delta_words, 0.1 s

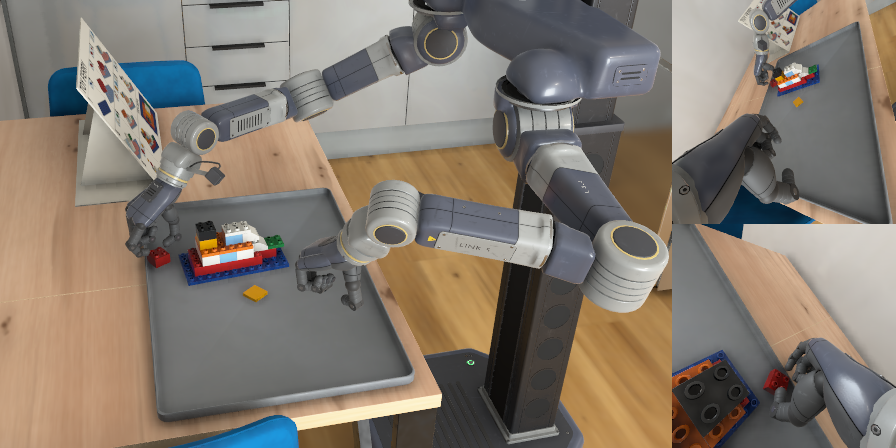R -319 880 1262, 0 100 0, -74 0 -67, 17, tips 17 25 106, 17 69 108, 6 44 74, -10 40 66, -22 39 59. L 9 765 982, 0 100 0, 76 0 -65, 26, tips 16 -19 106, 16 -75 107, 7 -43 74, -10 -40 66, -21 -40 59. Base. Camera 907, 1 54 84, 100 -2 0

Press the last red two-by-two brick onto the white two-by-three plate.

R right 1 down 4 tipaway 0t500500500i500500500m500500500r501500500l500500500 L right 0 tipaway 0 close 1t500500500i500500500m500500499r500500500l499500500
